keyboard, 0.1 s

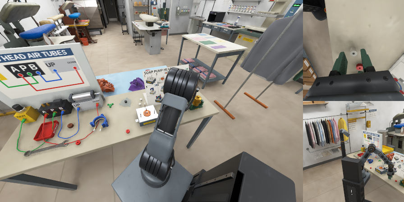R 206 622 487, 0 100 0, -60 0 80, 38. Base. Head -48 45. Camera 665, 0 71 70, 100 0 0

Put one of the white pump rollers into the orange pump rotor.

> a1 f6
